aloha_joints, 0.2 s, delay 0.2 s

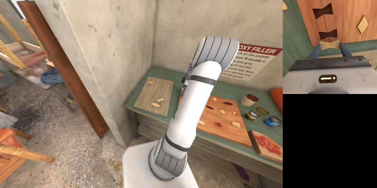R joints 38 29 99 0 52 -93, 484 -334 70, 0 1 -100, -81 58 1, 65. Torso joints 415. Base. Camera 2 134 627, 67 -14 -73, -21 -98 0
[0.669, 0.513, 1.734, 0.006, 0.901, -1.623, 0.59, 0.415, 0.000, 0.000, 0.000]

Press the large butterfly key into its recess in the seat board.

[0.720, 0.538, 1.729, 0.006, 0.881, -1.734, 0.50, 0.415, 0.000, 0.000, 0.000]
